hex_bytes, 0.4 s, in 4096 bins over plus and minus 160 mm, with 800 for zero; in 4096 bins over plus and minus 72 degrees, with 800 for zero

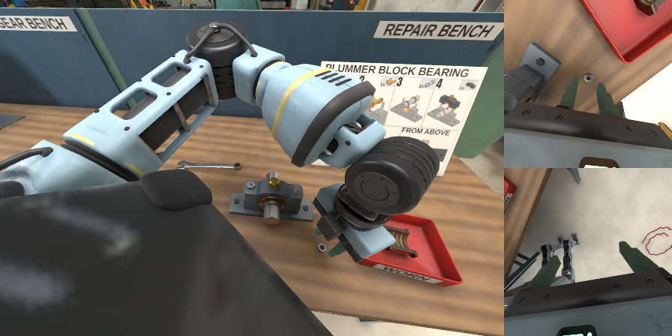R 393 148 -231, 0 100 0, 69 0 -72, 110. L 156 354 128, -1 100 0, 36 1 -93, 34. Base. Head 46 47. Camera 403, 0 73 69, 100 0 0

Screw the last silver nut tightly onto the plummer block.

8008008008008008000008028068597FB80D7CBAFC800800800800800
